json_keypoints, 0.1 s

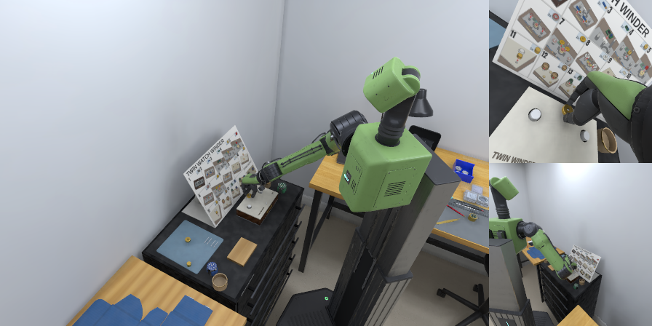R 340 -430 948, 1 -2 -100, 67 -74 2, 10, tips 12 29 125, 17 61 126, 7 45 69, -10 42 62. Base. Camera 637 688 2147, -18 -73 -66, -97 22 2
{"arm": {"points": [339.2, -427.4, 1068.0, 330.1, -419.4, 947.7, 349.9, -441.2, 948.4], "thumb": [11.9, 28.6, 125.3], "index": [17.1, 61.4, 126.1], "middle": [6.8, 44.7, 69.0], "ring": [-9.8, 41.7, 62.0]}, "base": [0.0, 0.0, 0.000]}

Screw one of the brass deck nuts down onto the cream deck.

{"arm": {"points": [339.5, -427.2, 1067.9, 333.5, -422.6, 947.8, 346.9, -437.5, 948.2], "thumb": [14.9, 27.6, 124.3], "index": [15.1, 64.4, 125.1], "middle": [6.8, 44.7, 68.1], "ring": [-9.8, 41.7, 61.2]}}
